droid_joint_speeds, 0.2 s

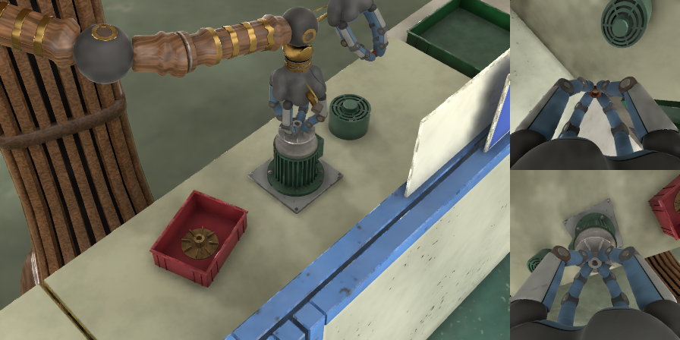R joints -45 78 -94 51 83 -80 -124, 351 513 197, 0 0 -100, -75 -66 -1, 19, tips 0 -19 178, 19 1 178, 0 20 178, -20 0 178. L joints -26 -49 88 123 58 -72 -1, 241 780 241, 52 30 -80, -64 -48 -60, 16, tips 0 17 178, 16 0 178, 0 -18 179, -19 0 178. Torso joints 522. Camera 1394 -23 1356, -61 25 -75, 40 91 -3

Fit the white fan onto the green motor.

[-0.03, -0.08, 0.00, -0.07, -0.05, 0.06, -0.03, 0.98, 0.000, 0.015, -0.010, -0.015, 0.000, -0.015, 0.000, -0.015, -0.015, 0.015, 0.000, -0.015, 0.00, 0.00, 0.00, 0.00, 0.00, 0.00, 0.00, 0.99, 0.000, 0.000, 0.000, 0.000, 0.000, 0.000, 0.000, 0.000, 0.000, 0.000, 0.000, 0.000, 0.000]
